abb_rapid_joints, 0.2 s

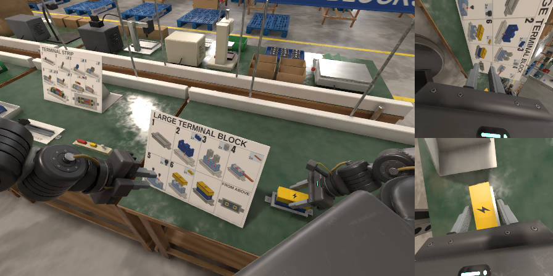R joints 80 104 -130 126 -18 -6 -129, 263 -454 891, 40 36 -85, 67 -74 0, 58. L joints 91 22 -90 125 -53 -15 20, 431 -37 1082, 14 -63 -77, 17 -75 64, 22. Torso joints 815. Head -29 46. Camera 121 -39 1512, 61 -33 -72, -48 -88 0
T_ROB_R: MoveAbsJ [80.0,104.2,-130.3,126.1,-17.7,-5.7,-128.8], vmax, fine, tool0;
T_ROB_R: g_MoveTo 58.1;
T_ROB_L: MoveAbsJ [90.5,22.0,-89.7,124.6,-53.0,-15.1,20.2], vmax, fine, tool0;
T_ROB_L: g_MoveTo 22.3;
Set_torso [814.5];
Set_head [-28.6,45.8];

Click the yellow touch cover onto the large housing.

T_ROB_R: MoveAbsJ [79.6,106.2,-127.9,127.1,-20.0,-5.0,-128.8], vmax, fine, tool0;
T_ROB_L: MoveAbsJ [90.5,22.0,-89.8,124.7,-53.0,-15.2,20.3], vmax, fine, tool0;
Set_head [-28.5,45.7];
